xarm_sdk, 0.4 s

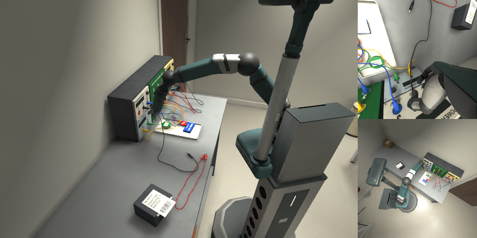R 370 605 201, 75 33 -58, -66 30 -69, 11, tips 17 28 107, 17 65 108, 6 43 74. Base. Camera -669 673 857, 80 -17 -58, -21 -98 0
arm.set_servo_cartesian([369.7, 604.5, 201.4, -130.0, 26.3, -86.4])
arm.set_gripper_position(101)
arm.move_thumb(17.4, 27.7, 106.7)
arm.move_index(17.4, 65.1, 108.1)
arm.move_middle(6.2, 43.1, 73.6)
base.move(0.0, 0.0, 0.0)

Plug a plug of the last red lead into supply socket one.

arm.set_servo_cartesian([300.2, 544.2, 212.2, -133.0, 13.3, -73.8])
arm.set_gripper_position(88)
arm.move_thumb(17.1, 29.0, 106.4)
arm.move_index(17.4, 64.1, 108.0)
arm.move_middle(6.1, 43.6, 73.2)
base.move(0.1, 0.0, 0.0)
